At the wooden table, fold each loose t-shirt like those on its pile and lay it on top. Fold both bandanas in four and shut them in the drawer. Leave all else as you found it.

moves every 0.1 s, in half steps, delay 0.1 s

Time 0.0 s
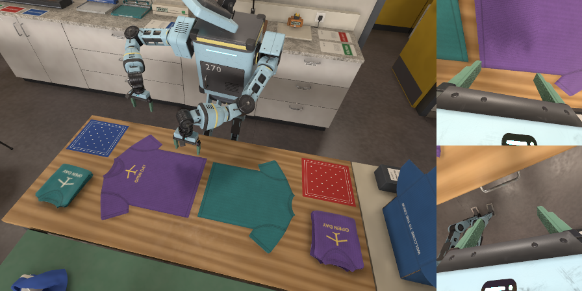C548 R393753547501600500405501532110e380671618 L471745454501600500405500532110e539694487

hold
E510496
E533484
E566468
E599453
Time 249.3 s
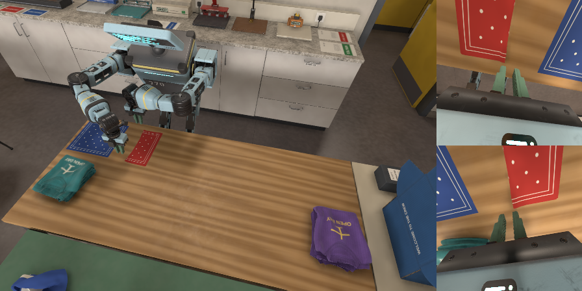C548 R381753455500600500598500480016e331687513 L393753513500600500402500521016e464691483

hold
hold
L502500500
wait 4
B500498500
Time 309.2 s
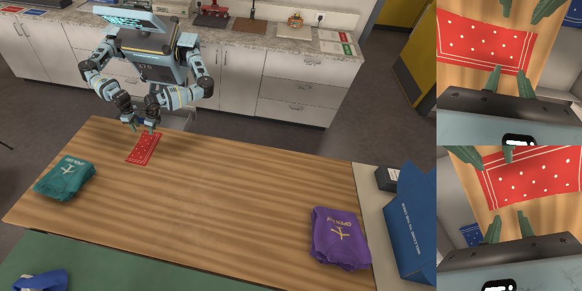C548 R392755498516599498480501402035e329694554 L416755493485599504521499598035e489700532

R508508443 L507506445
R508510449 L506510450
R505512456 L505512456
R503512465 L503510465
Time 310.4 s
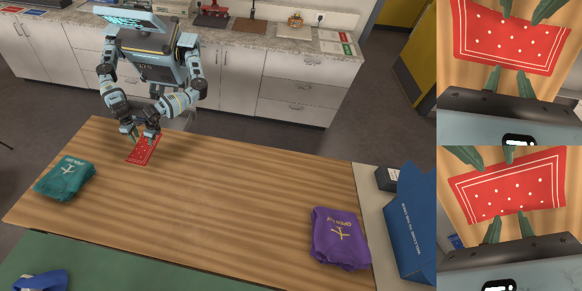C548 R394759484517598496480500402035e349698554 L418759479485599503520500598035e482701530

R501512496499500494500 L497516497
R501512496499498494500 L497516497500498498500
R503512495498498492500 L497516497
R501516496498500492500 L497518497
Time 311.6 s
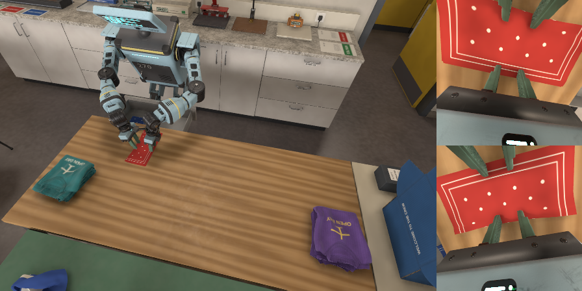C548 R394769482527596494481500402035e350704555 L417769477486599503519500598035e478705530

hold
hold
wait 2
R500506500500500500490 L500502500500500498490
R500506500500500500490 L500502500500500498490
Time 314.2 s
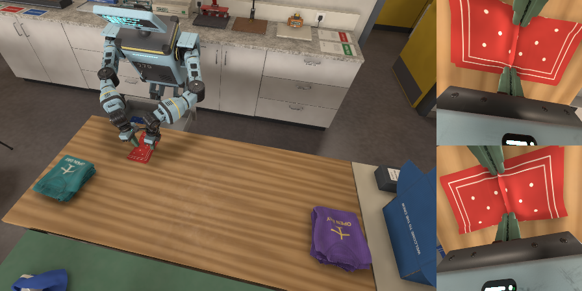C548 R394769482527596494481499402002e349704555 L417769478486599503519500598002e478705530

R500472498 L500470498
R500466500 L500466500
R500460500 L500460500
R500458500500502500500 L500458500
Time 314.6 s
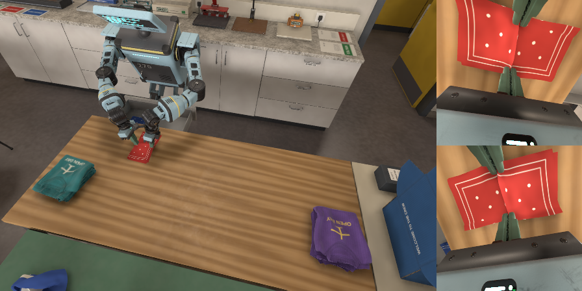C548 R394762482527596494481499402002e346701554 L417763478486599502519500598002e479702530

R500456502e487470495 L500456500
R500452500 L500452500
R498450500 L500450500
R500452502 L500452500
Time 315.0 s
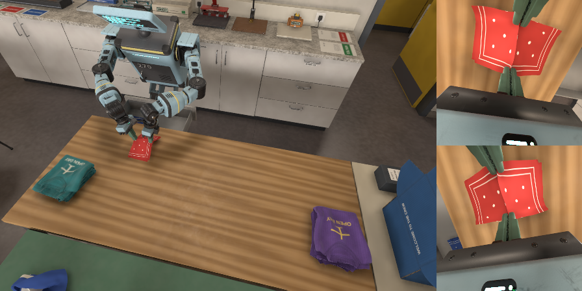C548 R394752482527596494481499402002e344695554 L417752478486599502519500598002e480698530

R501452504 L501454504500502500500
R504456507 L504456509e508472498
R505460513500502500500 L505460513
R506464519 L506464517
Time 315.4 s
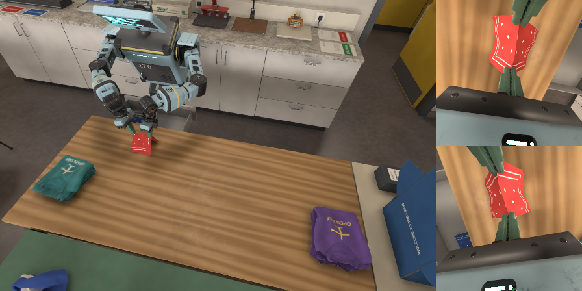C548 R395742483527596494480499402002e340690553 L417742479486599502520500598002e482692530

R505468522 L507470521
R505474522 L507472521
R506478517e486482501 L506476517
R505480513 L505482513500502500500
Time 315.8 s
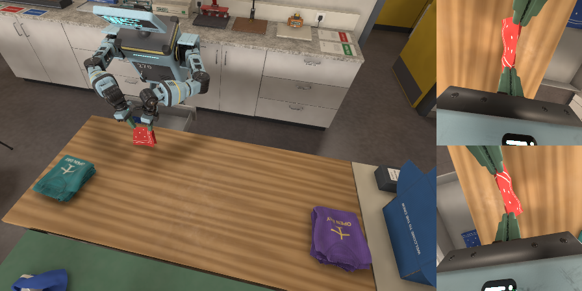C548 R396735488527596494480499402002e335686553 L418735483486599502520500598002e485690531

R502490510 L504490507
L501498504
L500500500
hold
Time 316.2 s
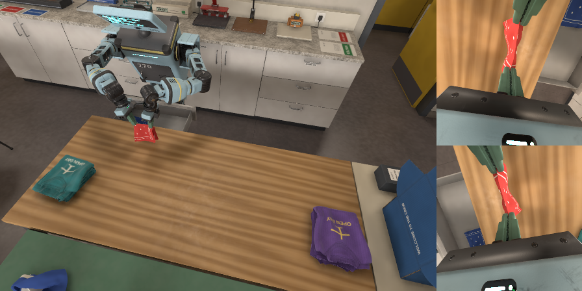C548 R396733489527596494480500402002e334685554 L419734485486599502521500598002e486689531

hold
R500500500
hold
hold
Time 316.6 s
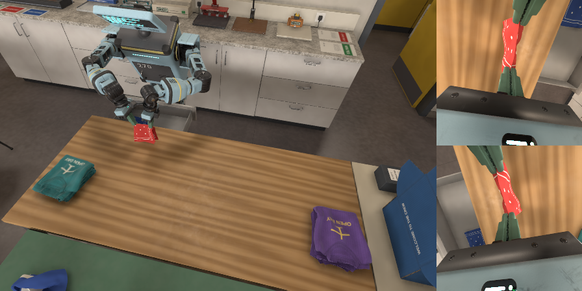C548 R396733489527596494480500402002e334685554 L419734485486599503521500598002e486689531

hold
hold
hold
hold
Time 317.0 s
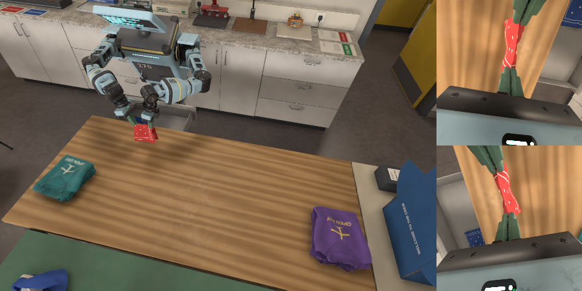C548 R396733489527596494480500402002e334685554 L419734485486599503521500598002e486689531

hold
hold
hold
hold
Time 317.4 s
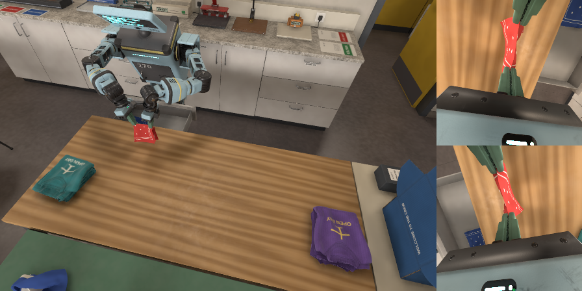C548 R396733489527596494480500402002e334685554 L419734485486599503521500598002e486689531

hold
hold
hold
hold
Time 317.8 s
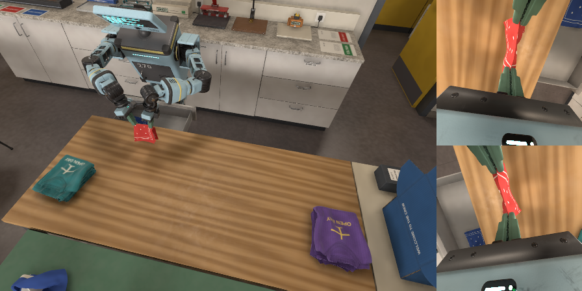C548 R396733489527596494480500402002e334685554 L419734485486599503521500598002e486689531

hold
hold
hold
hold
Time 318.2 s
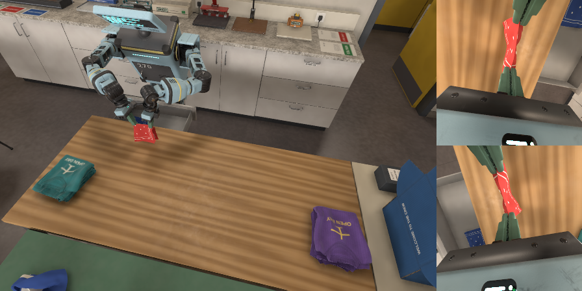C548 R396733489527596494480500402002e334685554 L419734485486599503521500598002e486689531

hold
hold
hold
hold
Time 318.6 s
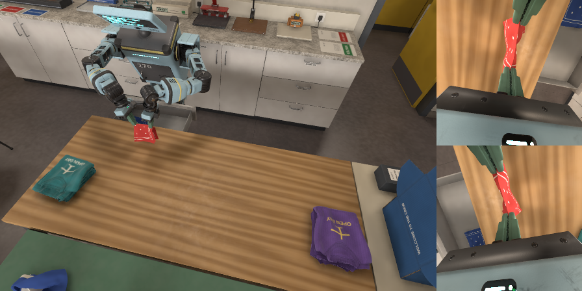C548 R396733489527596494480500402002e334685554 L419734485486599503521500598002e486689531

hold
hold
hold
hold
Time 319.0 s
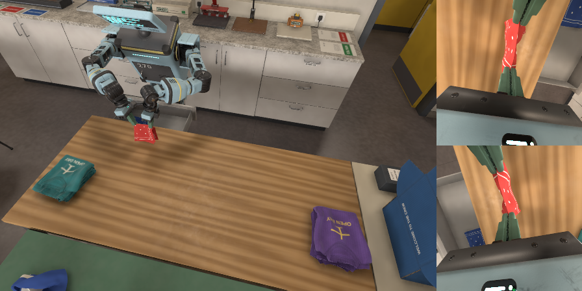C548 R396733489527596494480500402002e334685554 L419734485486599503521500598002e486689531

hold
hold
hold
hold
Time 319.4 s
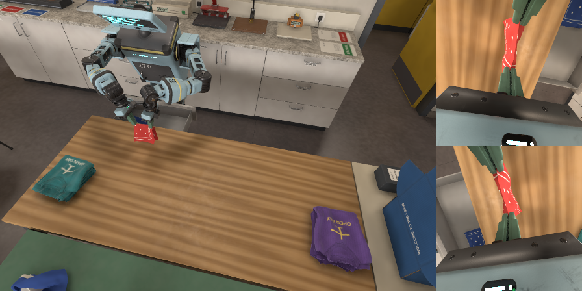C548 R396733489527596494480500402002e334685554 L419734485486599503521500598002e486689531

hold
hold
hold
hold
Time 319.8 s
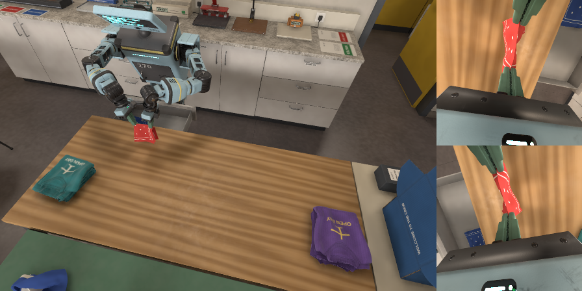C548 R396733489527596494480500402002e334685554 L419734485486599503521500598002e486689531

hold
hold
hold
hold
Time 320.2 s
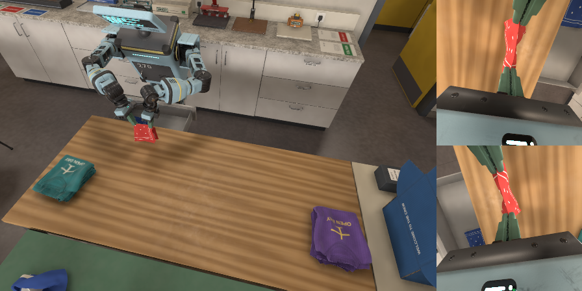C548 R396733489527596494480500402002e334685554 L419734485486599503521500598002e486689531

hold
hold
hold
hold
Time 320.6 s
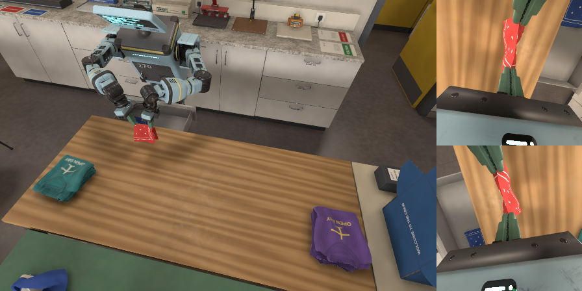C548 R396733489527596494480500402002e334685554 L419734485486599503521500598002e486689531

hold
hold
hold
hold
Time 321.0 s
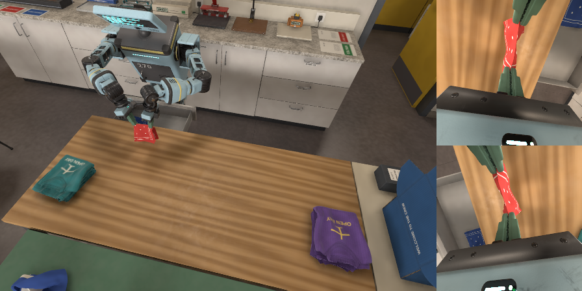C548 R396733489527596494480500402002e334685554 L419734485486599503521500598002e486689531

hold
hold
hold
hold
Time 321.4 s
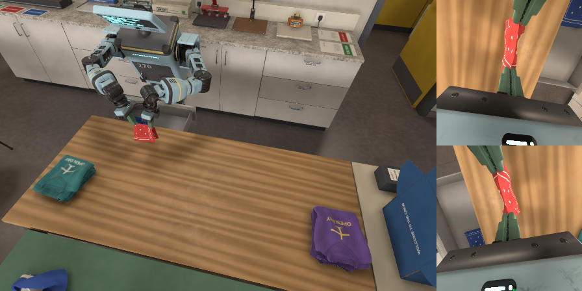C548 R396733489527596494480500402002e334685554 L419734485486599503521500598002e486689531

hold
hold
hold
hold
